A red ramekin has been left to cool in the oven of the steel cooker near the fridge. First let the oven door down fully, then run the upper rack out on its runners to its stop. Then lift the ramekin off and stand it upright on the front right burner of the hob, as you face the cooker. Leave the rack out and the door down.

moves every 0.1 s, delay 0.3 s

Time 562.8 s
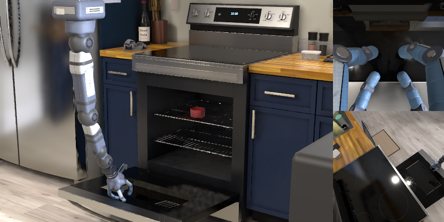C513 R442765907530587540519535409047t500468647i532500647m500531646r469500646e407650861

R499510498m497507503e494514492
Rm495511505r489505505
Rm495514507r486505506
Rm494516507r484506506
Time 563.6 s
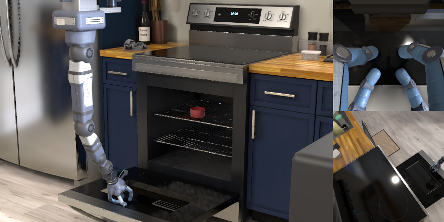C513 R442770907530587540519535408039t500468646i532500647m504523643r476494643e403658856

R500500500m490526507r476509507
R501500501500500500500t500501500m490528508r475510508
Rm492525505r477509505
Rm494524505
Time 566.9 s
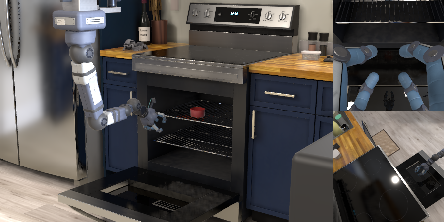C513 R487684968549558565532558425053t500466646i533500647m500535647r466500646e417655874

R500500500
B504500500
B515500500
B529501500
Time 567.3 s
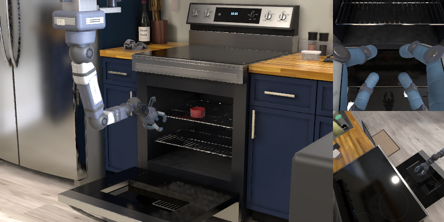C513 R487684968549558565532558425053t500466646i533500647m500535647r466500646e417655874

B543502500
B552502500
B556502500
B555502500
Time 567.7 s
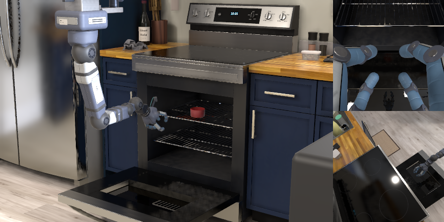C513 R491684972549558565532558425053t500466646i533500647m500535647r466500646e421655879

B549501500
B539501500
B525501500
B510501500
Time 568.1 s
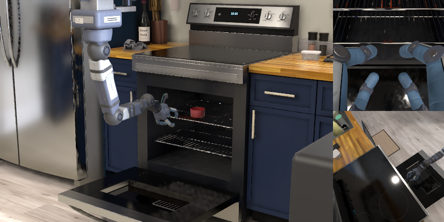C513 R507684995549558565532558425053t500466646i533500647m500535647r466500646e438655902

hold
hold
hold
hold
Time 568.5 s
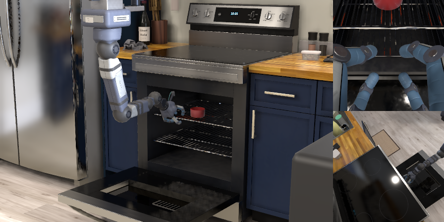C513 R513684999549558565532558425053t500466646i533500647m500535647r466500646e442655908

hold
hold
R505503507
R512507516501500499500
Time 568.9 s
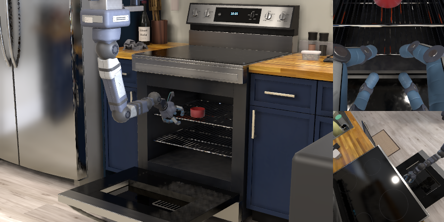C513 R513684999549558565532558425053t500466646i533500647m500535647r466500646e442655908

R519511526502500498500
R523515531503500498500
R524515533
R523513531502500499500
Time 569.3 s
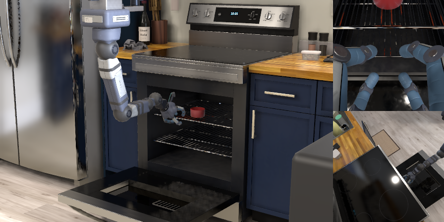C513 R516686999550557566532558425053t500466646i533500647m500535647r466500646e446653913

R520508527
R516505522t500501500i497500500m500498500r501500500
R513502518i499500500
R511501515t500507498i488500496m500488496r511500497
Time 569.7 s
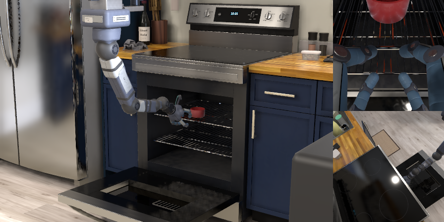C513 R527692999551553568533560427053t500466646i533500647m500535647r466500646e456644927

R506501508t500501500i498500500m500498500r501500500
R502500502i499500500m500499500r501500500
Rt500508498i489500497m500489497r510500497
Rt500500501i500500501m500500501r500500501
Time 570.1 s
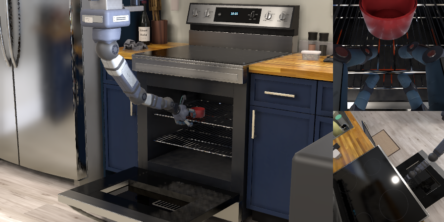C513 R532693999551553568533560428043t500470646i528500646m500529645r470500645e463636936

Rt500503501i497500501m500498501r502500501
Rt500501502i499500502m500499502r500500502
Rt500504501i496500501r503500501
Rt500506500i495500500m500495500r505500500
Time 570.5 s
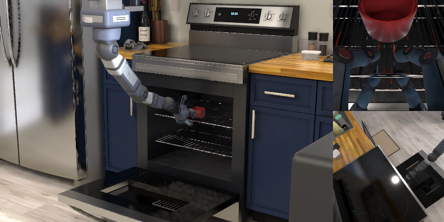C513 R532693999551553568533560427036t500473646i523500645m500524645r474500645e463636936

Rt500506500i494500500m500495500r505500500
Rt500506500i494500500m500495500r505500500
Rt500506500i499500500m500495500r505500500
Rt500506500m500494500r505500500
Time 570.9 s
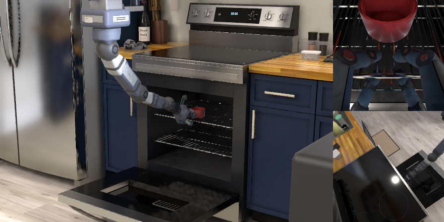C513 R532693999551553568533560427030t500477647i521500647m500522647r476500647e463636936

Rt500506500i501501499m500500499r505500500
Rt500501499r506500500
Rt500513493i480501491m500481490r518499491
Rt500525484i464500477m501463476r533499476
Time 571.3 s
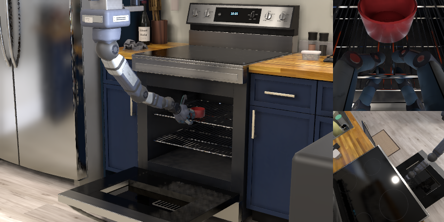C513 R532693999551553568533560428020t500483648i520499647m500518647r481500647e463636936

Rt500529479i460501470m501459470r537499469
Rt500530478i465505472m505459467r539496466
Rt500529478i470508476m508459465r540493465
Rt500528479i470509476r540492465
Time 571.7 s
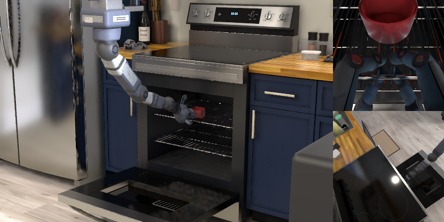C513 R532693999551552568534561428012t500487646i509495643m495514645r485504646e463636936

Ri470510476r540491464
hold
Rt499528479i470511476m509460464r540490464 B498500500
Rt499528480i471512477 B490500500
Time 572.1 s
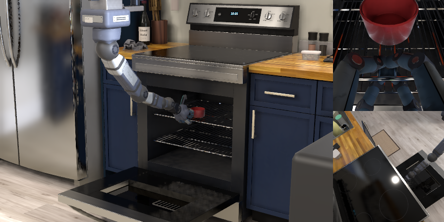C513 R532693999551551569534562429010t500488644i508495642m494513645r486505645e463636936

B476499500
Rt499528479i471513477m510459464r540488463 B461499500
Rt499528479i471514477 B451498500
Rt498528480i471515478m511459464r540487463 B448498499
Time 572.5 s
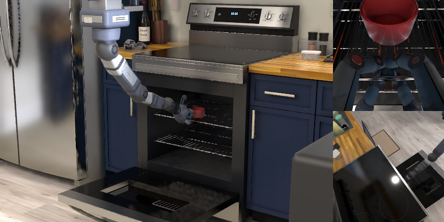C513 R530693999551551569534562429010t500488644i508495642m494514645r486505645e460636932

Rt498528479i471516477r540487462 B452499499
Rt498528479r540486462 B463499500
Rt498528479i472518477m512459463 B478499500
R502502498497500501500t498528479r540485462
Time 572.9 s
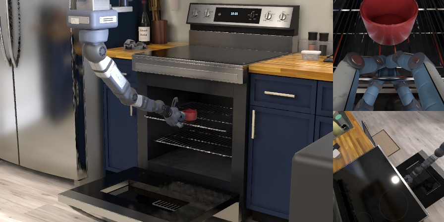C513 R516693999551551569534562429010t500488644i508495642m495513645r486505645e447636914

Rt498528479i472519478
Rt498528480i472520478r540484462
Rt497527480i472521478m513459463r541484461
Rt497527480r541483461
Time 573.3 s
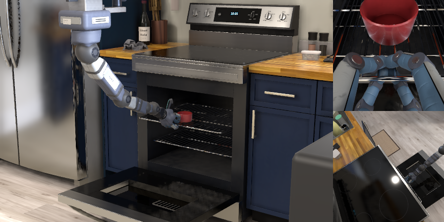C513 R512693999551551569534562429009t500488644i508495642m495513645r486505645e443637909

Rt497527480i473522479
Rt497527479i473523478m514459462r541482460
Rt497528479
Rt497528480
Rt496527479r541481459
R499500497500500500500t496527480m515459463
R494500490t496527479m515459462
R487499479t496527479i472523477
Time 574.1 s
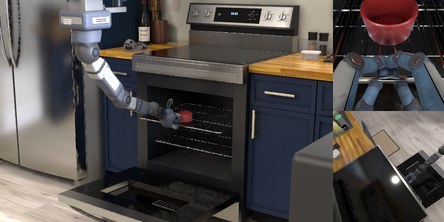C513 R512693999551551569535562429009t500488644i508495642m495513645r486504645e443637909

R478499468t496527480
R473499461t496527480m515459462
R472499459t496527480i472522477
R473499460t495526480m516459461
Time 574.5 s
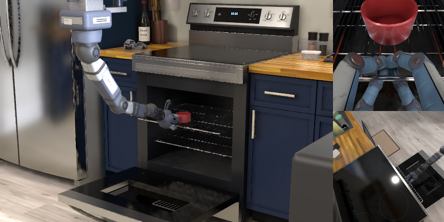C513 R507693996552549570535563431009t500489644i508495642m495513645r486504645e435646899

R473499461t495526480
R476499464t495526480
R482499472t495526481
R489499481t495526481
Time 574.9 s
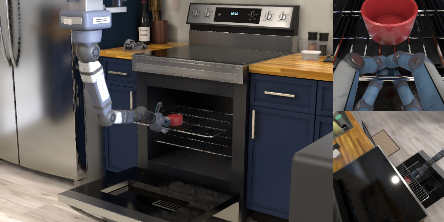C513 R495693979552549571535563431009t500489644i508495642m495513645r486504645e422655881

R495499490t495526481m517459461
Rt495526481
Rt494526481m517459460
Rt494526481
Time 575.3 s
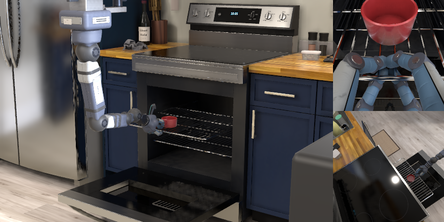C513 R489693972552548571535563431009t500489644i508495642m495513645r486504645e417657874

R500499496t494526481
R498499494t494526481m518459460
R497499492t494526481
R496499491t494526481
R496499491t494526481m518459459
R497499491t494526481
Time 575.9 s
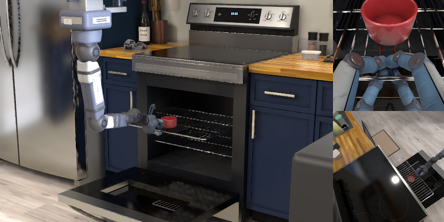C513 R489693971552548571535563431009t500489644i508495642m495513645r486504645e416657873

R497499492t494526481
R497499491t494526481m519458459
R500500498500500500500t494526481
R501500498498500501500t494526481
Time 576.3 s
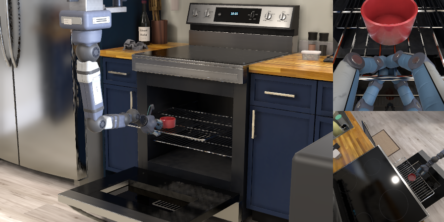C513 R487693969552548571535563431009t500489644i508495642m495513645r486504645e415658871

Rt494526481
Rt494526481
Rt494526481
Rt494526482
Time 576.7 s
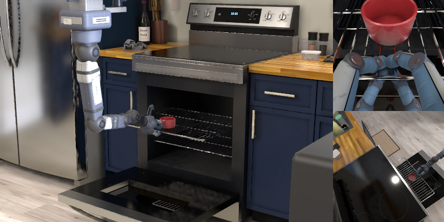C513 R487693969552548571536564431009t500489644i508495642m496513645r486504645e415658871

Rt496523484i472517479m515459461r540486461
R501499498496500501500t498510494i487505493m508480487r520492487
R502499499t500499500i499500500m500500501r500500501
Ri501500500m500501500r499500500
Rt500499500
Ri501500500m501501499r500500499
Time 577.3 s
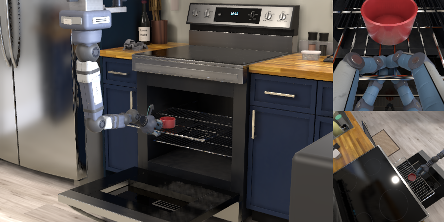C513 R487693969552549571536563431010t500488644i508494642m495514646r485504646e415658871

Rt500499500i502500500m501502500r499500499
Rt500494500i507501501m503507500r494499499
Rt500489501i513503502m504513500r488497499
Rt500485502i517504504m505518500r483496500
